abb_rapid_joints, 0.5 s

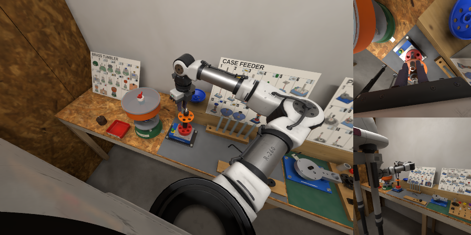R joints 34 97 -85 111 99 -92 16, 671 172 208, 0 1 -100, 87 -49 0, 21. Torso joints 664. Base. Camera 242 29 669, 60 24 -77, 37 -93 0
MoveAbsJ [34.3,97.3,-84.6,110.7,98.6,-91.9,16.2], vmax, fine, tool0;
g_MoveTo 21.0;
Set_torso [664.3];
Set_base [0.0,0.0,0.0];

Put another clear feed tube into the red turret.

MoveAbsJ [36.2,100.0,-82.8,103.4,101.2,-94.0,18.0], vmax, fine, tool0;
g_MoveTo 25.0;
Set_base [0.0,0.1,0.0];
